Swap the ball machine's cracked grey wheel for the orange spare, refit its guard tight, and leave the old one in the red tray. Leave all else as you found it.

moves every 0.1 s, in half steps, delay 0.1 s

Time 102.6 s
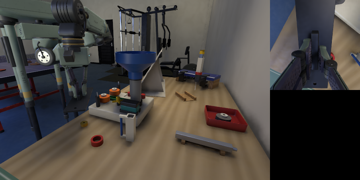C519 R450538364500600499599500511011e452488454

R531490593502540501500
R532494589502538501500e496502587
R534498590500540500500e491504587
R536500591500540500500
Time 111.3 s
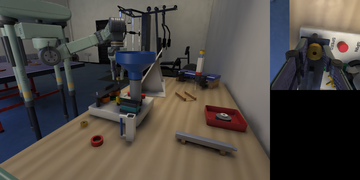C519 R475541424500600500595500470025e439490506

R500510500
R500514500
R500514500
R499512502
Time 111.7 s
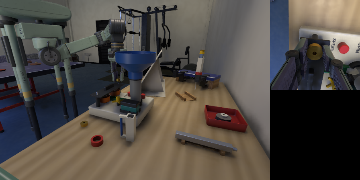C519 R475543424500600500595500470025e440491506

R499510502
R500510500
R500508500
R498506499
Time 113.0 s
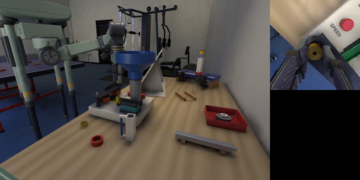C519 R475545424500600500522500403025e442499506

R497504501500616500500
R497502501500616500500
R497504501500610500511
R497502501500566500500
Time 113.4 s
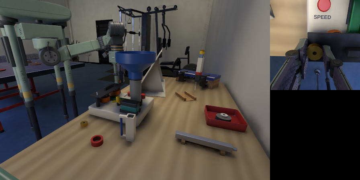C519 R475545424500600500443500418025e443502506

R499502502500518500500
R502498501500458500500
R500498500500412500500
R500498500500390500500
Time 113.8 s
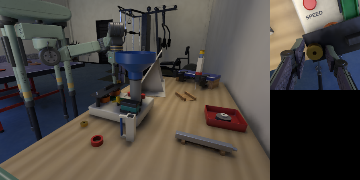C519 R475545424500600500444500417036e442501506

R500500500500390500500
R502500501500390500500
R501500498499388502500
R500500500499388502500
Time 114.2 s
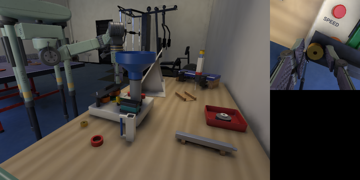C519 R475545424500600500521500402036e441495506

R500500500500386500500
R500500500500388500500e485458499
R500500500500396500480
R502500501500436500500
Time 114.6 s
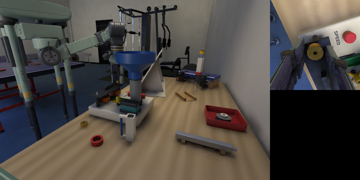C519 R475545424499600500586500449036e438488506

R500500500500486500500
R500500500500544500500
R500500500500588500500
R498500499500608500500
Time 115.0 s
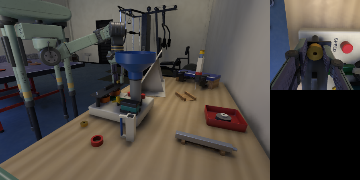C519 R475545424500600500588500453026e438488506

R498500499500610500500
R498500499500612500500
R498500499500612500500
R498500499499612502500
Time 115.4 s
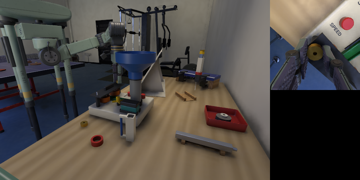C519 R475545424500600501519501402025e441497506

R498500499499612502500
R498500499500612500500
R497500501500606500511
R497500501499566502500
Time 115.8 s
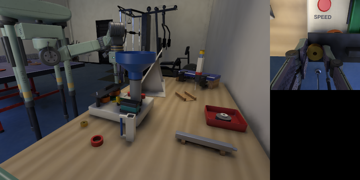C519 R475545424500600501442501418025e443503506

R498500499499516502500
R501498498500456500500e495478502
R500500500500412500500e483440503
R499500502500392500500
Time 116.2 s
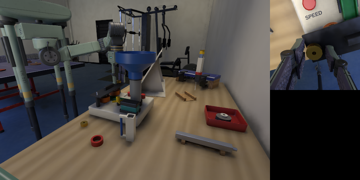C519 R475545423500600500445500417036e442498506

R502500501500390500500
R503500499500388500500e494480499
R502500501500386500500
R500498500500386500500
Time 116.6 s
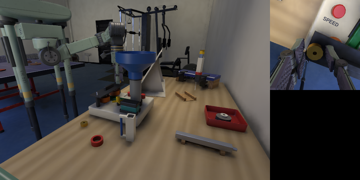C519 R475545424500600500521500402036e439491506

R499498502500388500500
R500500500500388500500e491478500
R500500500500394500480
R500500500500434500500e497494501
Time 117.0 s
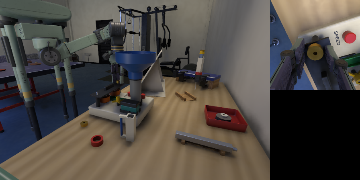C519 R475545424500600500585500448036e438486506

R500500500500484500500
R500500500500544500500
R497500501500588500500
R497500501500610500500
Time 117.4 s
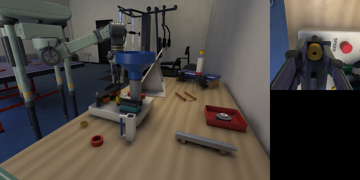C519 R475545424500600500584500446026e439489506

R497500501500614500500
R497500501500614500500
R497500501500612500500
R497500501500614500500
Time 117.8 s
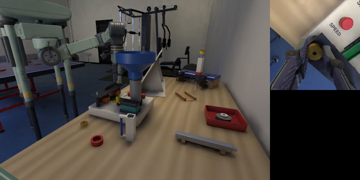C519 R475545424500600500519500402025e441496506

R497500501500614500500
R497500501502614501500
R499500502502606501511
R499500502500564500500
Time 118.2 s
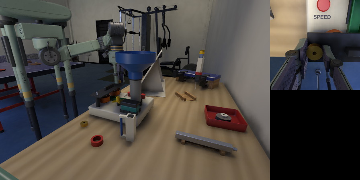C519 R475545424500600500442500418026e443502506

R500500500500516500500
R500500500500458500500
R500500500500414500500
R500500500500392500500e490466502
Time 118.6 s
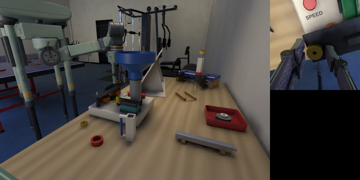C519 R475545424500600500444500417036e442501506

R500500500500386500500
R500500500500386500500
R500500500499388502500
R502500501500390500500
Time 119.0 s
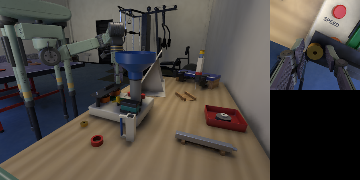C519 R475545424500600500522500402036e440494506

R502500501500388500500
R500500500500388500500
R500500500500396500479
R500500500500434500500
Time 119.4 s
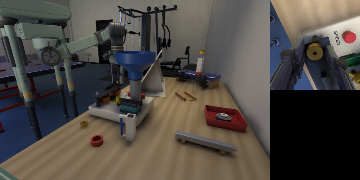C519 R475545424499600500585501448036e438488506

hold
hold
R499500502
hold
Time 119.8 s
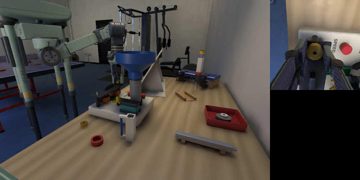C519 R475545424500600500594500465026e438487506

hold
R499500502500548500500
R499500502500594500500
R499500502500616500500
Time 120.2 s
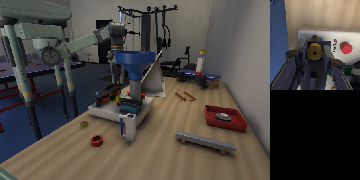C519 R475545424500600500584500446025e439490506

R499500502500616500500
R499500502500614500500
R499500502500616500500
R499500502500618500500
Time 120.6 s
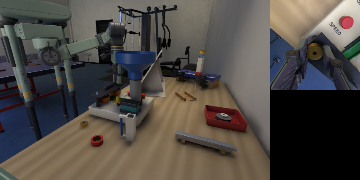C519 R475545424500600500516500401025e441497506

R500500500500616500500
R500500500500614500500
R500500500500606500511
R500500500500566500500
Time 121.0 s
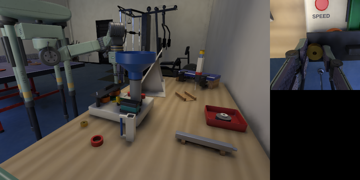C519 R475545424500600500438500421025e443503506

R500498500500518500500
R500498500500460500500e495480502
R500500500500416500500
R500500500500396500500
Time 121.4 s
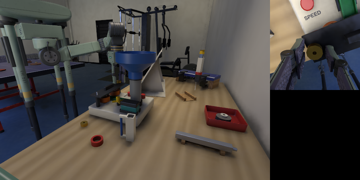C519 R475545424500600500439500421036e442501506

R500500500500394500500
R500500500500392500500
R500500500500396500500
R500500500500396500500
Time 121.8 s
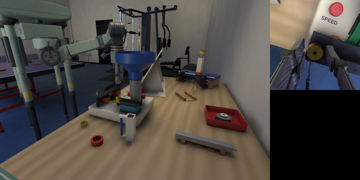C519 R475545424500600500511500401036e441495506

R500500500500392500500
R500500500500392500500
R500500500500394500500
R500500500500396500500
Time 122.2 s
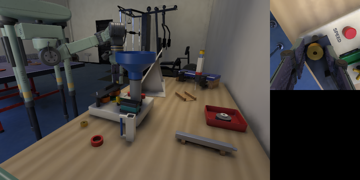C519 R475545424500600500577500437036e439489506

R501500503500402500480e498500504
R500498500500440500500
R500500500500486500500
R500500500500542500500
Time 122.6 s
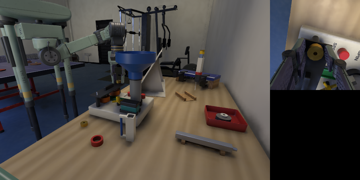C519 R475545424499600500599501486030e438489506

R498500499500584500500
R498500499500604500500
R498500499500608500500
R497500501500610500500
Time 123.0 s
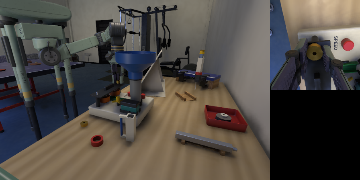C519 R475545424500600500576500435025e441495506

R497500501500608500500
R497500501500606500500
R497500501500608500500e502510501
R497500501500608500500e497494501
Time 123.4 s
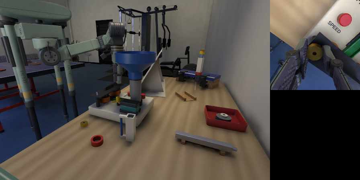C519 R475546424500600500509500400025e442499506

R497500501500610500500
R497500501500608500500
R499500502500600500511
R499500502502564501500
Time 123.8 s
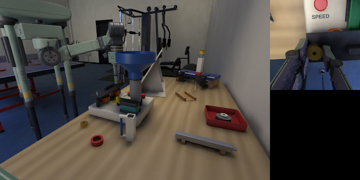C519 R475546424501600500437500422025e442502506

R499498502500514500500
R500500500500458500500
R500500500500418500500
R500500500499398502500
